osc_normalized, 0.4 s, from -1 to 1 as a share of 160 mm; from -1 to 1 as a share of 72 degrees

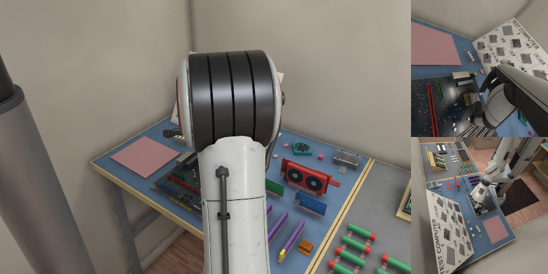R 420 522 49, 9 -5 -99, 59 81 1, 16, tips 24 41 153, 25 93 154, 9 64 89, -14 60 80, -31 60 72. Base. Camera -50 -97 667, 49 67 -56, 79 -61 -4

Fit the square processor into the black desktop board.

[-0.066, 0.031, -0.091, -0.001, 0.002, 0.048, 0.77, -0.003, -0.021, 0.019, 0.000, 0.001, 0.018, -0.001, -0.009, 0.098, 0.001, -0.021, 0.089, 0.001, -0.022, 0.080, 0.000, 0.000, 0.000]
